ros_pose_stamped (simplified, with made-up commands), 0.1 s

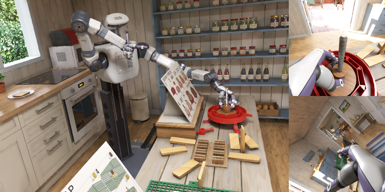R 508 -181 527, 99 10 -2, 10 -99 3, 96, tips 15 -12 123, 21 106 124, 4 106 125, -13 107 122, -28 104 102. L 805 220 112, 29 -53 -80, -88 -48 1, 35, tips 14 -21 124, 24 -71 125, 6 -71 125, -10 -43 56, -22 -42 51. Base. Camera 1564 -1064 744, -72 61 -34, 67 74 -11
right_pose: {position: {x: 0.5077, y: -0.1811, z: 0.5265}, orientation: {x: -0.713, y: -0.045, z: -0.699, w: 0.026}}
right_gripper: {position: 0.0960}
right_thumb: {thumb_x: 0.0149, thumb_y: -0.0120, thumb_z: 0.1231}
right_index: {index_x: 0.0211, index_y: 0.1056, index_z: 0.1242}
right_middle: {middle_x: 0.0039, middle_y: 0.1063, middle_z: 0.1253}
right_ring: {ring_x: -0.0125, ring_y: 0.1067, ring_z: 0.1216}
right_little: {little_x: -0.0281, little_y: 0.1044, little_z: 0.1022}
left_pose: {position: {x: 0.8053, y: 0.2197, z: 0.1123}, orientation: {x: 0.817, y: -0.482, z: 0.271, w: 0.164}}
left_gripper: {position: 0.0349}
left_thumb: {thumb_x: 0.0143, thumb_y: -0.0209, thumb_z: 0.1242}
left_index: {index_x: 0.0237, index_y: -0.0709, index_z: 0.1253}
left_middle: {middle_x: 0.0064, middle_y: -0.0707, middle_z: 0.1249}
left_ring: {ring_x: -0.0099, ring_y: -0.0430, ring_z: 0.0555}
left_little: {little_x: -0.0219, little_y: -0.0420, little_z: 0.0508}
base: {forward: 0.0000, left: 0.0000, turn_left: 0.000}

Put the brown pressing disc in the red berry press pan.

right_pose: {position: {x: 0.5074, y: -0.1812, z: 0.5266}, orientation: {x: -0.713, y: -0.045, z: -0.699, w: 0.026}}
left_pose: {position: {x: 0.8050, y: 0.2200, z: 0.1132}, orientation: {x: 0.817, y: -0.482, z: 0.271, w: 0.164}}
left_gripper: {position: 0.0204}
left_thumb: {thumb_x: 0.0163, thumb_y: -0.0319, thumb_z: 0.1222}
left_index: {index_x: 0.0227, index_y: -0.0649, index_z: 0.1243}
left_middle: {middle_x: 0.0064, middle_y: -0.0667, middle_z: 0.1239}
left_ring: {ring_x: -0.0100, ring_y: -0.0428, ring_z: 0.0556}
left_little: {little_x: -0.0214, little_y: -0.0416, little_z: 0.0512}
base: {forward: 0.0000, left: -0.0001, turn_left: 0.000}
